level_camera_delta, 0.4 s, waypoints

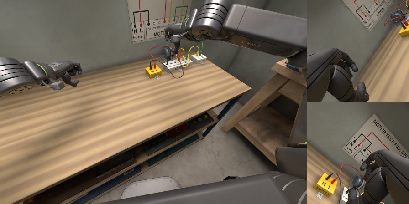R 65 203 467, -15 92 36, -36 -39 85, 28, tips 13 11 91, 13 68 91, 5 37 63, -8 34 56, -18 33 50. L -302 284 364, 5 92 39, -11 39 -91, 14, tips 14 -21 90, 15 -58 92, 5 -37 63, -8 -33 55, -18 -33 50. Base. Head -8 50. Camera 450, 0 77 64, 100 0 0

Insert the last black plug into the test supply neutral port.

done
